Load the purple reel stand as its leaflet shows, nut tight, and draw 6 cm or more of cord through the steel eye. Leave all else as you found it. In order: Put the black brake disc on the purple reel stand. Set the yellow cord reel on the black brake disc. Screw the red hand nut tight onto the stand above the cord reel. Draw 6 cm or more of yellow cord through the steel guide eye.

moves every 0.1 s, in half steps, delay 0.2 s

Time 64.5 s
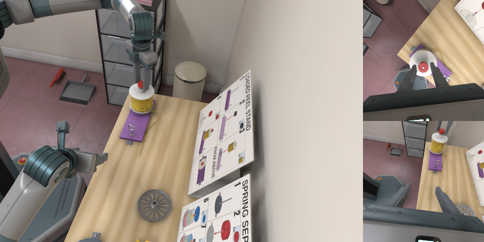C547 R448684379511574566599500484081e392681284 L479683465500600500574500433046e440628539

L497498501500402500500
L497498501500444500500
hold
L499498502500492500460
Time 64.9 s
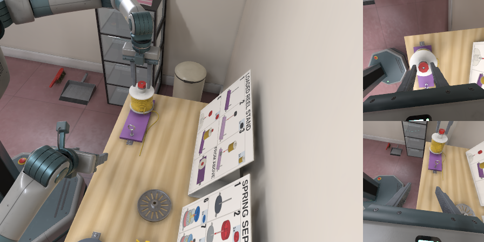C547 R448684379511574566599500484081e392681284 L479683465500600500600500493046e440627539

L499498502500498500460
L497498503500500500460
L497498503500500500490
L497498503500508500490
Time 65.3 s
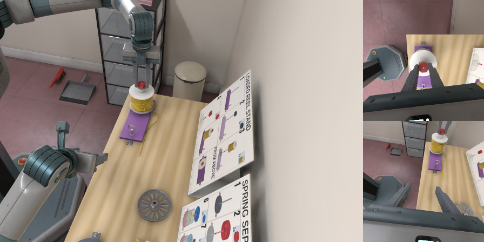C547 R448684379511574566599500484081e392681284 L479683465500600500600500499031e440626539

L497498503500544500490
R497498501 L497498503500586500500
L497498501500618500500
L497498501500634500500
L497498501500640500500
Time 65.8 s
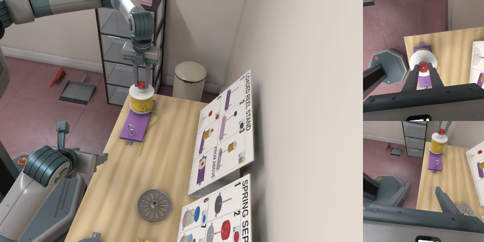C547 R448684379511574566599500484081e392681284 L479683465500600500598500480031e440627539

L499498502500640500500
L499498502500642500500
L499498502500642500500
L499498502500642500500
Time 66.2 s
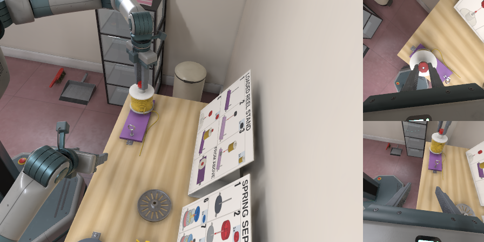C547 R448684379511574566599500484081e392681284 L479684465500600500558500419031e440628539

L500498500500642500500
L500498500500642500500
L500498500500642500500e501498498
L498498499500642500500
